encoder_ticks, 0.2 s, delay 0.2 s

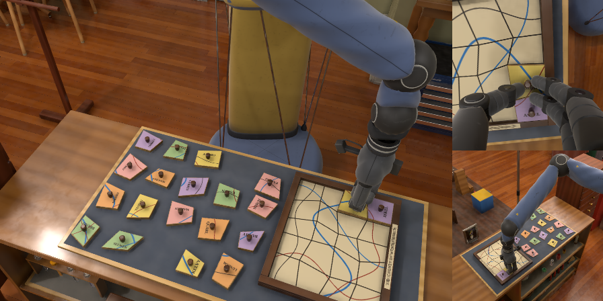R joints 101 4 -120 90 -61 11 27, 755 119 850, 0 0 -100, -85 52 0, 8, tips 0 -16 176, 15 15 178, -15 14 177. Torso joints 704. Base. Camera 1330 -193 1646, -68 1 -74, 1 100 0
3202,2097,686,3070,1352,2177,2354,8,0,-16,176,15,15,178,-15,14,177,704,0,0,2048

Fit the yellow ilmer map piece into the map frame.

3202,2097,686,3070,1353,2177,2354,20,0,-22,177,15,21,178,-15,19,178,704,0,0,2048
